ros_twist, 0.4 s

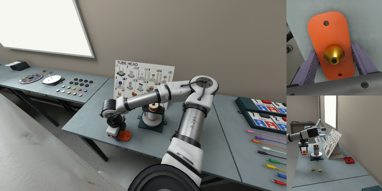R 405 279 13, 1 0 -100, 97 24 1, 58. Base. Camera 243 39 546, 65 35 -68, 47 -88 0

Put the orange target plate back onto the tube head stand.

twist: {linear: {x: 0.022, y: -0.015, z: 0.077}, angular: {x: 0.00, y: 0.00, z: 0.00}}
gripper: {position: 0.048}
cmd_vel: {linear: {x: 0.000, y: 0.000}, angular: {z: 0.000}}
